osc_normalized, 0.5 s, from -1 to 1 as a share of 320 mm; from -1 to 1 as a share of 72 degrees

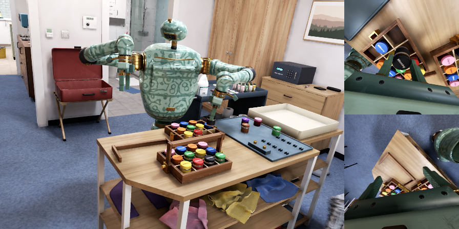R 471 -331 273, 20 1 -98, -93 31 -19, 110. L 506 137 138, -8 -12 -99, 87 -49 -1, 44. Base. Camera 1723 -439 617, -90 26 -35, 24 97 10

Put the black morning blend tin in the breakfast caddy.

[0.000, 0.000, 0.000, 0.000, 0.000, 0.000, -1.00, 0.014, -0.049, -0.104, -0.002, 0.000, 0.030, 0.35, 0.000, 0.000, 0.000]
